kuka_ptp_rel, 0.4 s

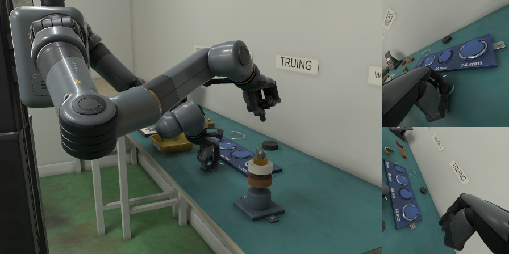R joints 9 64 -10 127 57 -53 -4, 565 -245 197, 34 -1 -94, 70 68 24, 0, tips 23 43 81, 23 47 124, 6 44 75, -13 40 67. L joints 46 1 -76 82 17 -114 131, 461 -96 -1, -1 0 -100, -64 -77 1, 0, tips 17 -38 107, 24 -51 108, 6 -43 69, -13 -41 61. Torso joints 653. Camera 154 -1088 433, 24 93 -27, 97 -25 -1

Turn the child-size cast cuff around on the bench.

L: PTP_REL {A1 0.34, A2 3.37, A3 -1.66, A4 3.82, A5 -0.84, A6 3.03, A7 -4.59}
